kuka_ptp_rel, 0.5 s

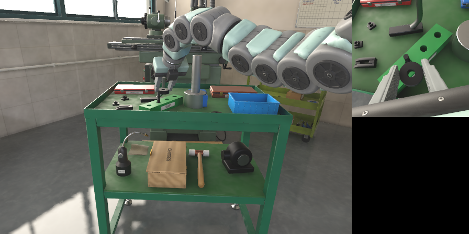R joints -75 14 24 17 18 -26 -152, 680 494 106, 60 28 -75, 43 -90 0, 42. Torso joints 285. Base. Camera -176 358 316, 93 9 -35, 11 -99 2

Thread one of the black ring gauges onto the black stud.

PTP_REL {A1 -0.71, A2 0.32, A3 -0.25, A4 -0.28, A5 -1.05, A6 0.03, A7 0.04}
GRIP(32.2)
